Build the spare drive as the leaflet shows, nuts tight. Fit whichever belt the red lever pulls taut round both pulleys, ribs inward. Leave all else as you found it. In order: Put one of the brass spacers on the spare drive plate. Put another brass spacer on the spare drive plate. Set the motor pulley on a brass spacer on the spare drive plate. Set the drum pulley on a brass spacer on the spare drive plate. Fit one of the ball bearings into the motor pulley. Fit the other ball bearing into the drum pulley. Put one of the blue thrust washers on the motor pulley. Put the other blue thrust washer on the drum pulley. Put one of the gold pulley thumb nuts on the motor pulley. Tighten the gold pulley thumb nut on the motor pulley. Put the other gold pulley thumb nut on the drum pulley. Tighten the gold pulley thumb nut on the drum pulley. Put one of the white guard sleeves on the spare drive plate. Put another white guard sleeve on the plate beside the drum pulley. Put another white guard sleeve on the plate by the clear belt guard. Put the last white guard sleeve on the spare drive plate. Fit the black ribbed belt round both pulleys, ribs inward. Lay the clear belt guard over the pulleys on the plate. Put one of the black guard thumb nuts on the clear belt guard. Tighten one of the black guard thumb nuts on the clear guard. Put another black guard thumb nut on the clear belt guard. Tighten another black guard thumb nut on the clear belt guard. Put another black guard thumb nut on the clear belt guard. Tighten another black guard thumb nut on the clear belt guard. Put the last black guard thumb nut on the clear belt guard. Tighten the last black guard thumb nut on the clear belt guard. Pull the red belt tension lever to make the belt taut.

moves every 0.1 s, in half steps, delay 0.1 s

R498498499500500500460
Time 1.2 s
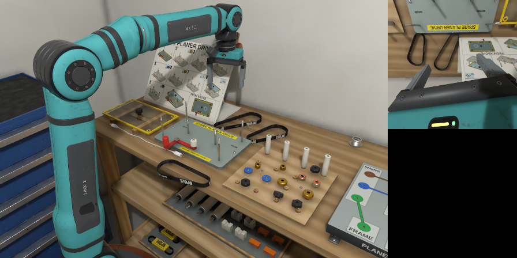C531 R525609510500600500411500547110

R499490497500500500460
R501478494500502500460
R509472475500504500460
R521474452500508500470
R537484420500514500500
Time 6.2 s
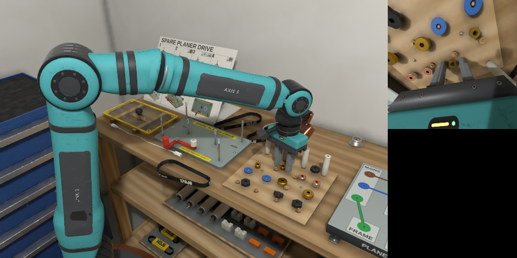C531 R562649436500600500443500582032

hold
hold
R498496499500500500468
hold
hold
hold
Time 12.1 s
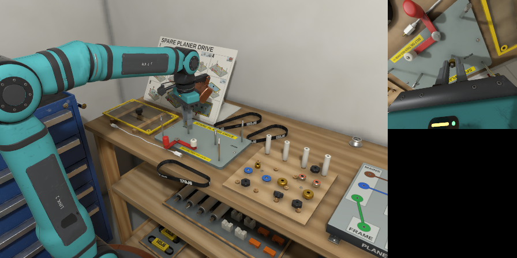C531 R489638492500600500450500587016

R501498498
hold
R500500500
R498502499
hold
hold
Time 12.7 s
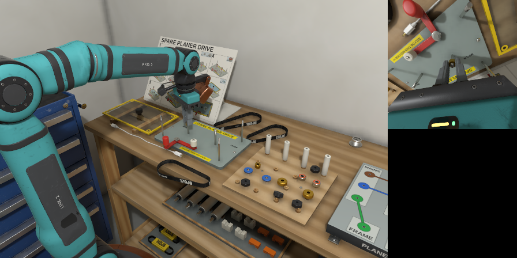C531 R489639492500600500450500587016

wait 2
R498510499
R498524499
R498540499
R498550499
R499544497
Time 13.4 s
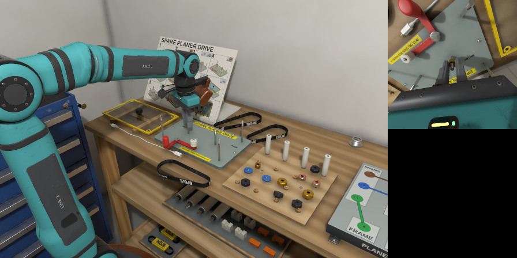C531 R489642492500600500450500587016

R499532497
R499518497
hold
hold
hold
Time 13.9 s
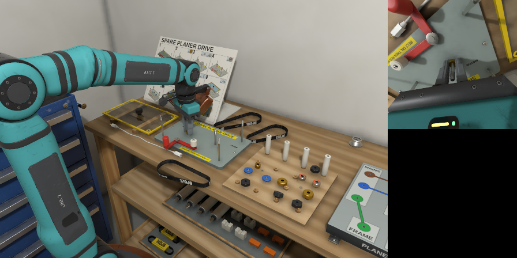C531 R489648492500600500450500587016

R498498499500500500516
R498490499
R498464499
R499432497
R503396495
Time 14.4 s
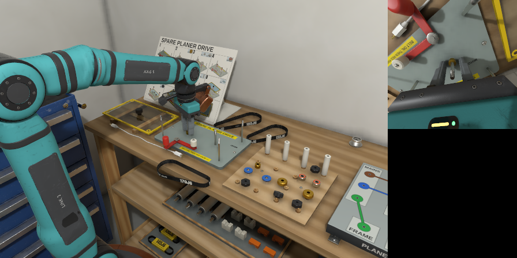C531 R489645492500600500450500587032

R512374486500498500500
R536378461500494500500
R563402435500488500500
R591440407500484500500
R608468392498480499500
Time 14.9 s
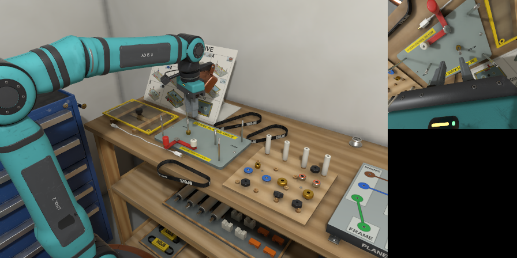C531 R497624485500600500446500584032

R619488381498478499500
R623496379498478499500
R625498376498478499500
R623500375498478499500
R623498375499476497500
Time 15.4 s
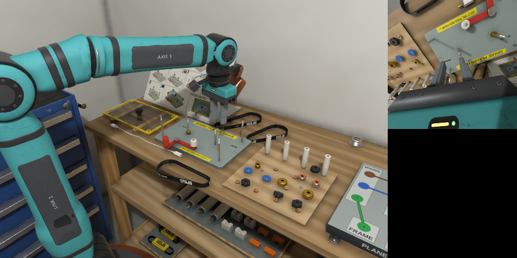C531 R520623462500600500434500575032

R619502377499476497500
R610520388499478497500
R595544402498482499500
R569572429498488499500
R542590455498492499500
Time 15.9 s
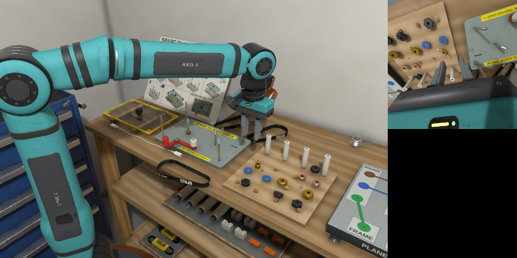C531 R541628442500600501425500566032

R519588479
R505574491
R500546496
hold
R498506499
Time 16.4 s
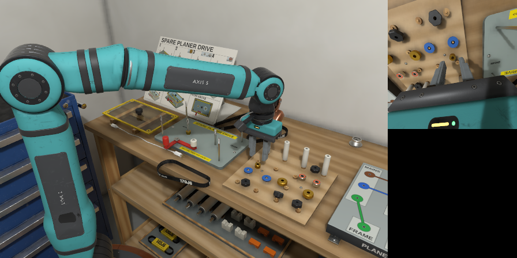C531 R544641439500600500424500565032

hold
hold
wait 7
R498514499
R497530501
R497542501
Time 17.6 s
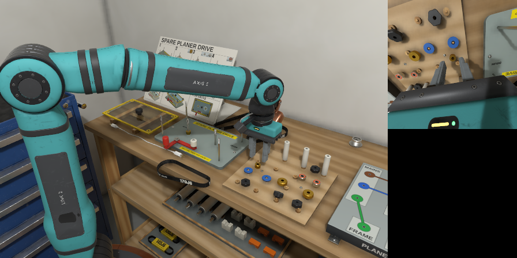C531 R544642439501600500424500565032

R497542501
R498530499
hold
R497504498
hold
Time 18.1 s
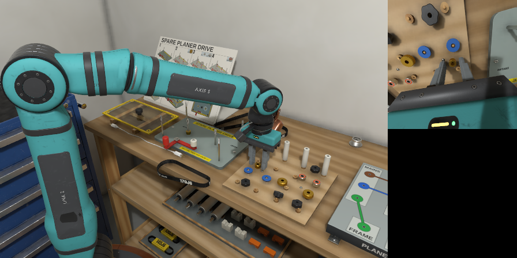C531 R544649439500600500424500565032

hold
hold
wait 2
R498498499500500500468
hold
hold
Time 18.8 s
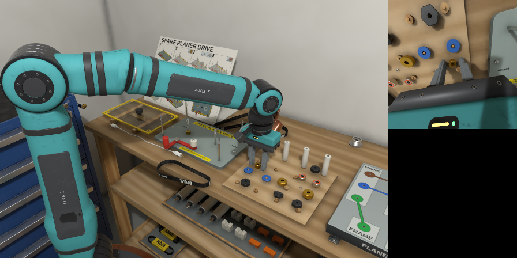C531 R544649439500600500424500565022

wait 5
R497482501
R497464501
R495426501
R490396506500498500500
R474378524500492500500
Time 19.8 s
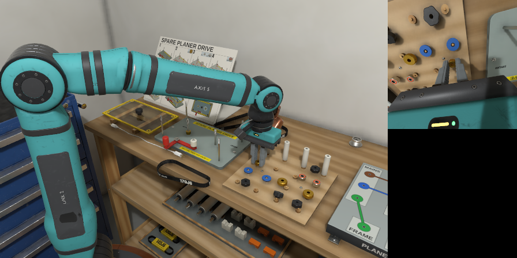C531 R544645439500600500424500565017

R453378547500486500500
R427406575500478500500
R408436595500472500500
R396470609500466500500
R394486612502466501500
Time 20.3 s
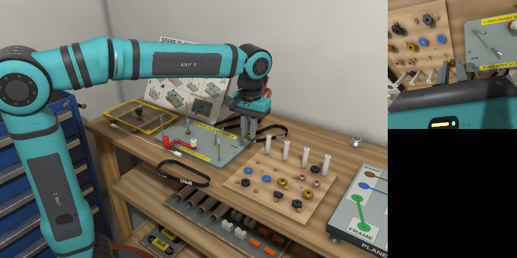C531 R533624451501600499416501555017

R397496607502466501500
R408500595502470501500
R428512574502478501500
R451526550502484501500
R471538527
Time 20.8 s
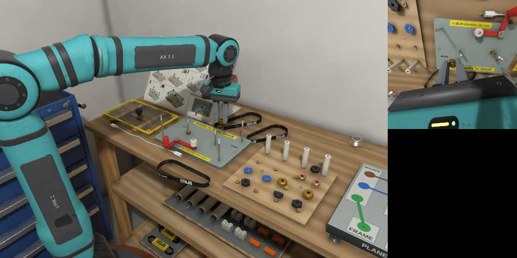C531 R516624469501600499407501538017

R486542513
R494530503
R497516501500500500500
hold
hold
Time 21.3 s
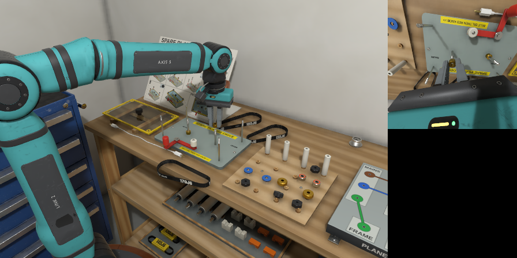C531 R513631472500600500406500534017

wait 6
R498506499
R498514499
R497522498
R497526498
R498528499
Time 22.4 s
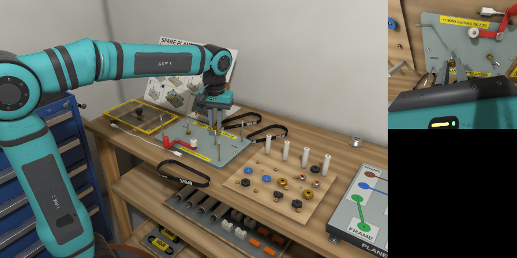C531 R513633472500600500406500535017

R498530499
R500524500
hold
hold
R497500498
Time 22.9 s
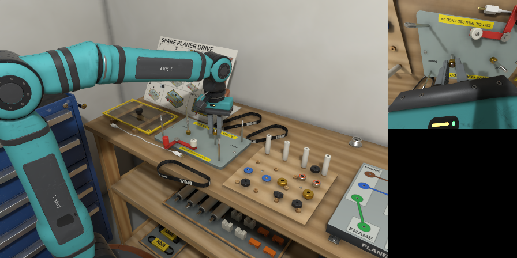C531 R513638472500600500406500535017

R497500498
hold
R499500497
hold
hold
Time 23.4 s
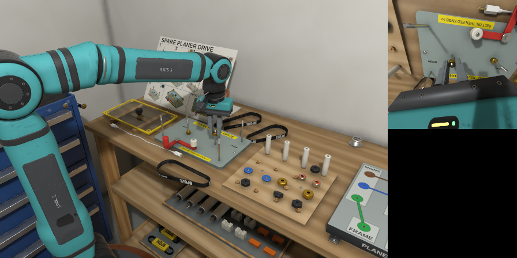C531 R513638472500600500406500534017

R500498500
R500500500
R498502499
hold
hold
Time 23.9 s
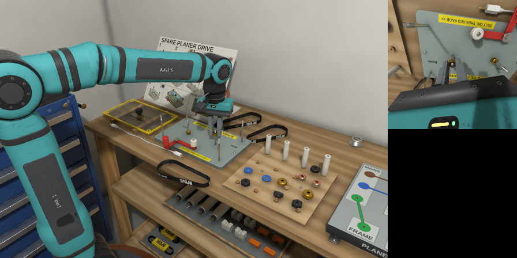C531 R513639472500600500406500534016

hold
R498510499
R498524499
R498540499
R498548499
R498544499
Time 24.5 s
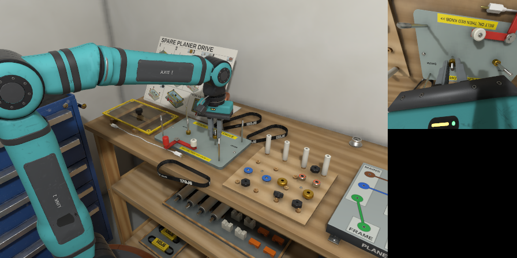C531 R513643472500600500406500535016

R498532499
R498518499
hold
hold
hold
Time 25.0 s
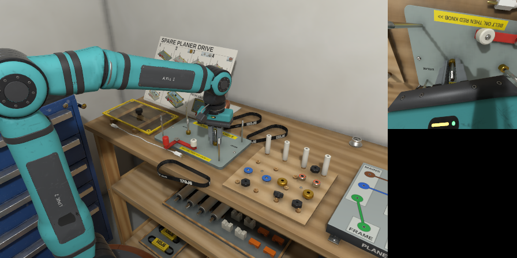C531 R513648472501600500406501535016

R498496499500500500538
R498490499
R498466499
R498436499
R503400499
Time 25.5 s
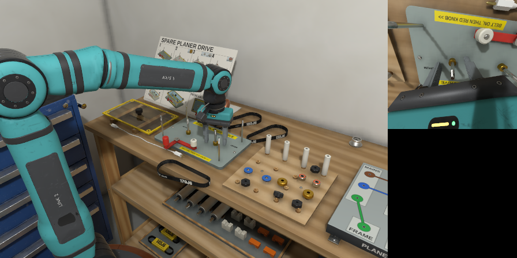C531 R513645472500600500406500535054

R513376498501502498500
R547380495506504494500
R581398491512508491500
R621434486517510487500
R647464485521512484500
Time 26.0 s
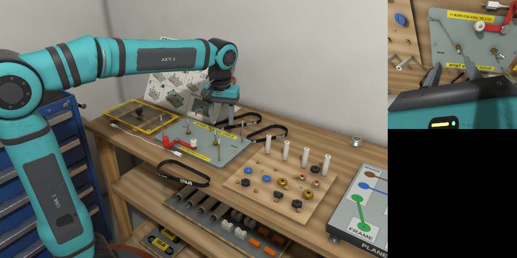C531 R520626472503600504407502537054

R662484483524514482500
R667494483525514480500
R668496481525516480500
R669496482525514480500
R669496482527514481500
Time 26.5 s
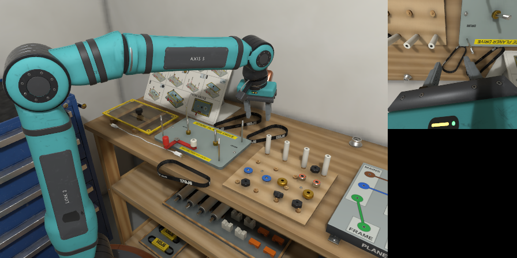C531 R551623469515597518411505546054

R669496482527514481500
R669496482527514481500
R669494482527514481500
R669494482529514482500
R669494482529514482500
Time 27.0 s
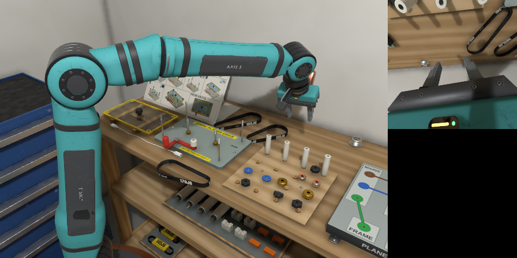C531 R588622466529589535417505555054

R669494482530514485500
R667496483530514485500
R655502483527512485500
R635516485524510486500
R601546489518508489500
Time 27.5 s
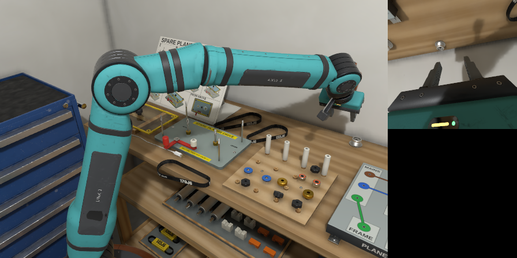C531 R616622463539580547422502562054

R566578494513506494500
R537594500
R522592506504502498500
R515574513
R515554518
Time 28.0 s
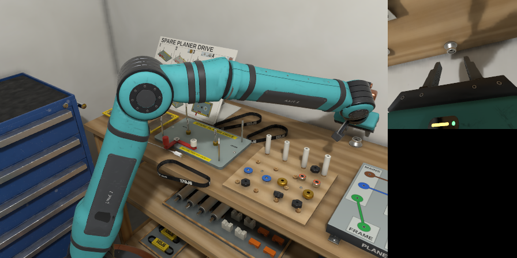C531 R628637463543575551424500565054

R512534516
hold
hold
hold
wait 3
R496494500
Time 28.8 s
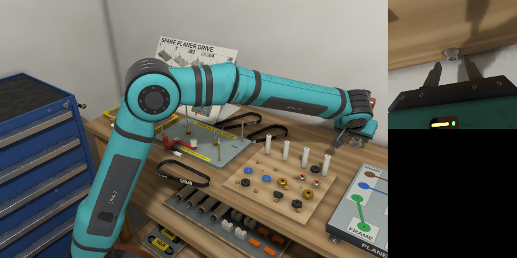C531 R630643465543574551424500565054

hold
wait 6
R506508506
R513520514
R519530520
R519532523
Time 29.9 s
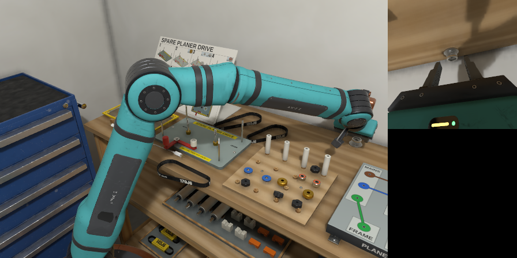C531 R631644467543574551424500565054

R512522516
hold
hold
hold
R498498499500500500460
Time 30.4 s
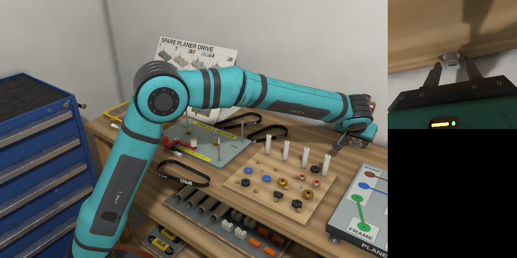C531 R634648469543574551424500565054

R498496499500500500460
R498496499500500500460
R498496499501500498490
R498496499501500498490
R498496499501500498490
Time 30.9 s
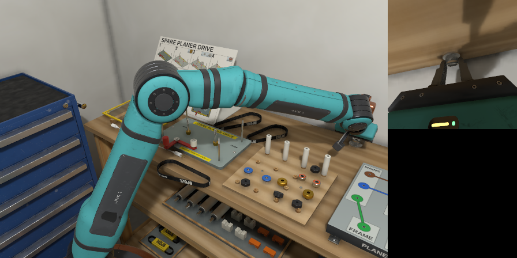C531 R634648469543575551424500565028

R498496499500500500500
hold
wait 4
R491484492
R485470487
R485444487
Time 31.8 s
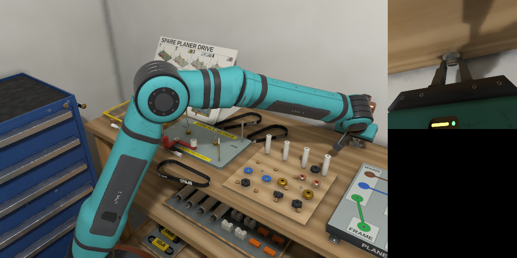C531 R634648469543574551424500565028

R487418490
R489386496
R479364500500498500500
R445368508500494500500
R407392513498490499500
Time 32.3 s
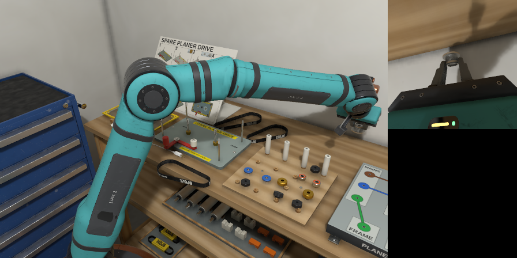C531 R630627467543574551423500564028

R368430521497486501500
R345462524497482501500
R332486528498482503500
R325496528499480502500
R322498529499480502500
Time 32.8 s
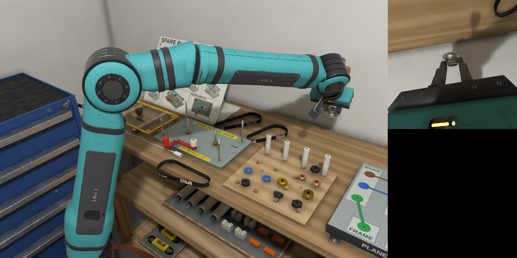C531 R602619472537575554417501556028

R321498526499480502500
R323498527499480502500
R323498527499480502500
R323498527499480502500
R322498529499480502500
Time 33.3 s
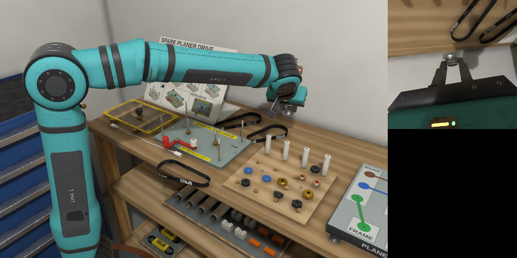C531 R568619478530576558410501544028

R322498529499480502500
R322498529502480501500
R322498529502480501500
R323498527502480501500
R323498527502480501500
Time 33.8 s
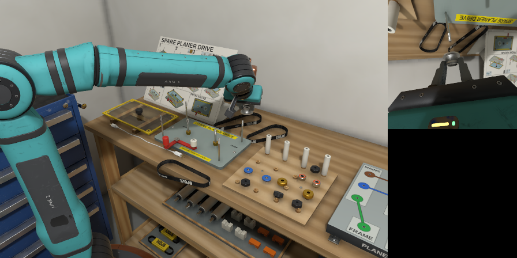C531 R534619483522576562405501533028

R323498527502480501500
R323498527502480501500
R326498527502480501500
R344498523503482499500
R371502520503486499500
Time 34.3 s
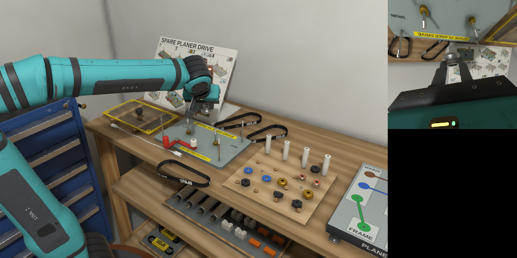C531 R500619488514575564402501520028

R410518515502490501500
R446536513502494501500
R477546517
R493542521
R499528518
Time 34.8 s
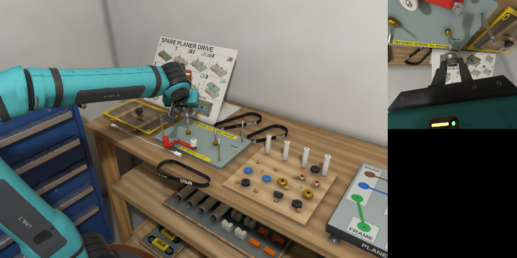C531 R489625491511575566401501516028

hold
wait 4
R501498498
hold
R501500498
hold
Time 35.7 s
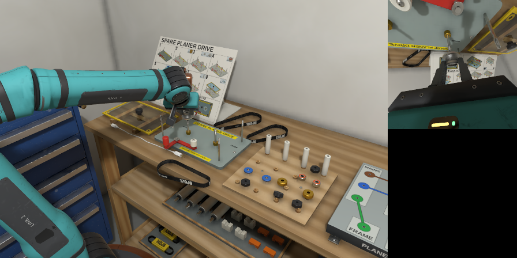C531 R489628493511574566401501516028

hold
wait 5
R499504497
R500512496499498502500
R500516496
R499514497
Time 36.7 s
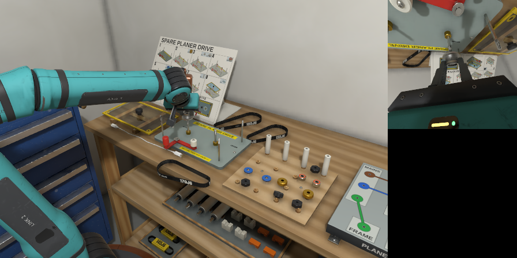C531 R489629493511575566401500516028

R499508497500500500500
hold
hold
hold
R498506499
R498514499
